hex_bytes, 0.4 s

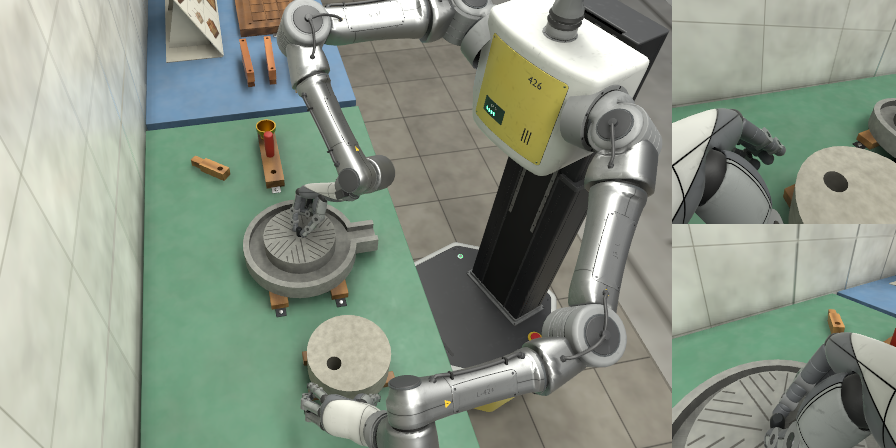R -74 1040 870, -36 85 -39, -74 -1 67, 2, tips 16 37 134, 18 62 136, 7 49 68, -11 47 60. L 25 1034 462, 3 76 64, 100 0 -5, 104, tips 9 10 133, 25 -112 135, 6 -113 135, -11 -113 131. Base. Camera 1143, 1 76 65, 100 -1 0

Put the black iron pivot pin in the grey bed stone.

8118007F0800800800F867CD75B8327FC893833800800800800800800800800800800800800000800800800800800800800800800800800800800800800
